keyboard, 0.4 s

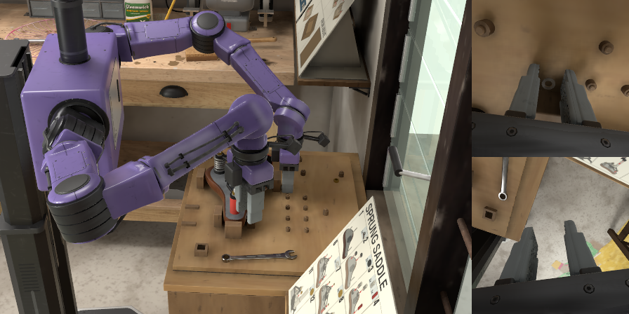R 31 755 1013, 0 100 0, 49 0 -87, 34. L 143 966 1412, 0 100 0, -7 0 -100, 28. Base. Camera 1793, 0 53 85, 100 -1 0

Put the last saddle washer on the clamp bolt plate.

L> r6 x18
